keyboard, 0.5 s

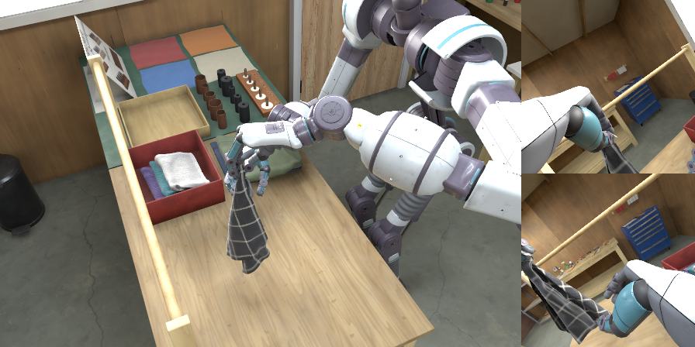R -70 945 884, 4 40 -91, -100 0 -5, 37, tips 22 29 153, 30 86 154, 6 86 155. L -83 744 768, -51 86 -6, 85 51 12, 0, tips 18 -48 154, 26 -64 155, 5 -60 154. Base. Camera 1221, -3 71 71, 100 4 0

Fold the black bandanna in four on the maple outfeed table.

R> d11 f12 s30 x1
